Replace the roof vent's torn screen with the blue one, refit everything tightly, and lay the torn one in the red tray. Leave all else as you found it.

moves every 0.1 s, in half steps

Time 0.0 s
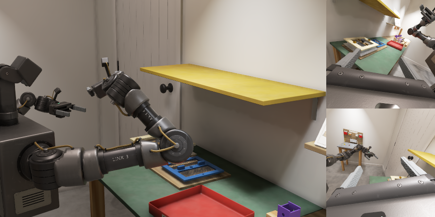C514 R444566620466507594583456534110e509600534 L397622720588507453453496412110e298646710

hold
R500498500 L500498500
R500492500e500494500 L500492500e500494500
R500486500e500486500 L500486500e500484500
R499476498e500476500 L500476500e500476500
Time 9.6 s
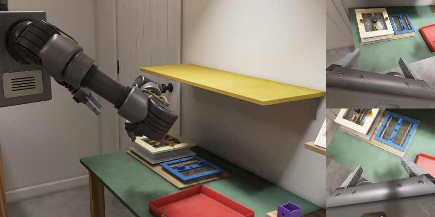C514 R486625617521582553593500463110e495575523 L431613685565576506510499401110e330579705

L528580463498484523500e585496500
L521560473499488517500e568490502
L513540482499492513500e548486505
L504520491500496507500e527488504
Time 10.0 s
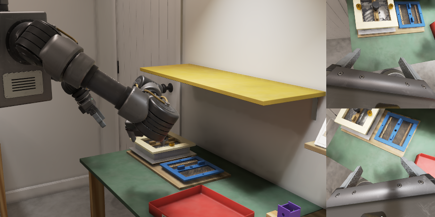C514 R486625617521582553593500463110e495576523 L435624680556582510518500402110e343578705

L501508497499498503500
L499502498
hold
hold
B500500497
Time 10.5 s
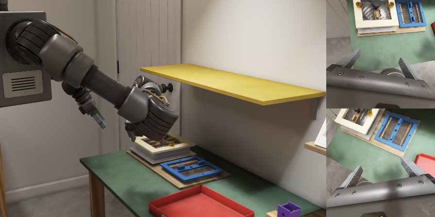C514 R486625617521582553593500463110e495575523 L435624680555583510519500402110e344577705

B500500487
B500500473
R501500497 L503498498 B500500458
R503500493 B500500446
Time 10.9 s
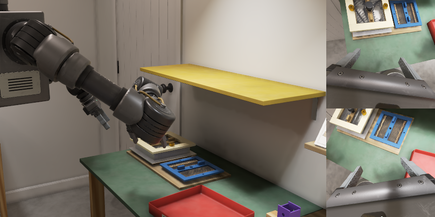C514 R489624609524583551590500457110e492575514 L442624675556583507512500401110e354577706

B500500435
L501500497 B500500428
B500500422
R499500498500502500500 L499500498 B500500422
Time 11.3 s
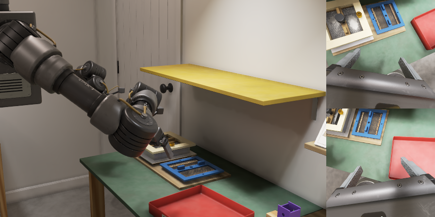C514 R495625582534582545580500440110e478575489 L462624656556583495492500400110e382577705

B500500424
B500500428
B500500434
R499498503 B500500443
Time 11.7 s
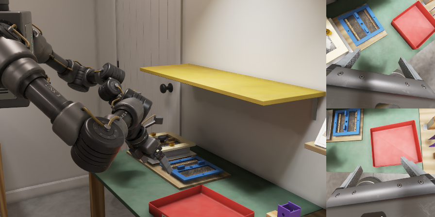C514 R495625553543582537565500424110e460575466 L479624632554583484471500404110e411577697

B500500456
L499500503 B500500470
R499500503 B500500484
R500500504500498500500 L499500506 B496500495
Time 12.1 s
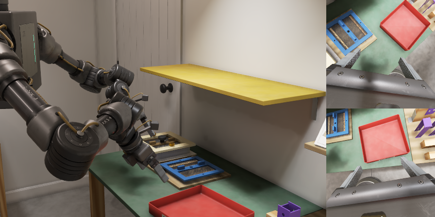C514 R493625540546582533557500418110e449575457 L485624620552583479462500408110e423577692

R500500504 B485500500
B470500501
R490496499499500498500 B456500501
R487492499 B445500501
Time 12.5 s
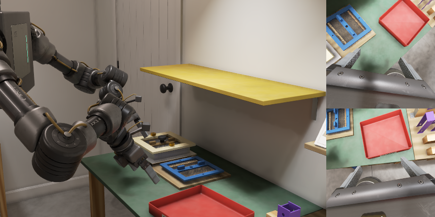C514 R484625540546583533558501418110e439575456 L475625620552583478462500408110e412577691

B439500501
B438500500
R503502501 B440500500
B447500500
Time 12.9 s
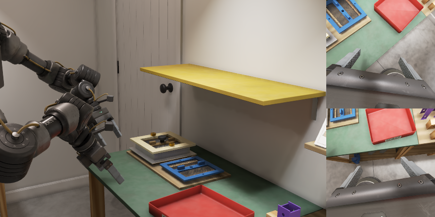C514 R458624537546582533558500418110e414575453 L449624617552583479462500408110e387577688

B459500500
B473500500
B488500501
B498500508
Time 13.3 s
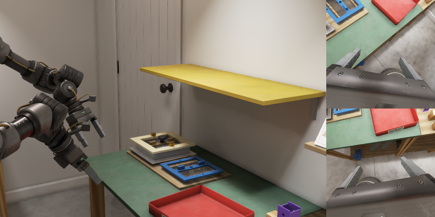C514 R444624535547582533558500418110e402575452 L435624616553582479462500407110e374577687

B501500521
L504502502 B500500537
R495496503 L493498504 B500500551
R493494504 B500500562
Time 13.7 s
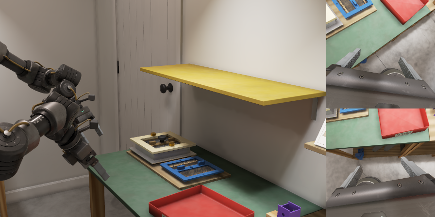C514 R448625548543582537565500424110e412575461 L431624627554583484471500404110e363577692

R499498506 B500500570
L501500502 B500500575
B500500576
B500500575
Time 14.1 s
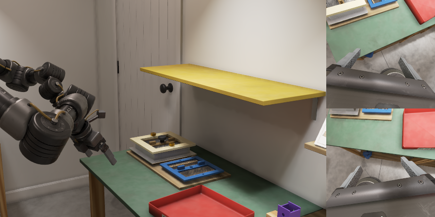C514 R448625577534583545579500439110e430576484 L415624650556583495491500400110e334577700

L497498499 B500500571
B500500561
B500500550
L503500498 B500500536
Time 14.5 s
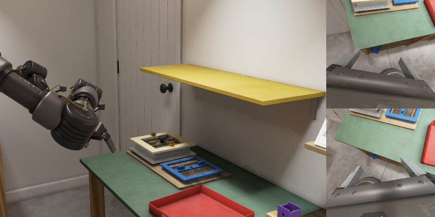C514 R443624599527583550588500453110e443575506 L398624666556583504508500400110e309577701

R502500496 B500500523
R501500494 L502500496 B502500509
L502500496 B509500501
B519500498
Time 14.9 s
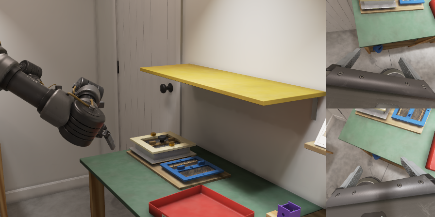C514 R441624606524582551591500458110e446575512 L392624671556582508513500401110e304577701

B532500499
B543500499
B552500500
B559500499
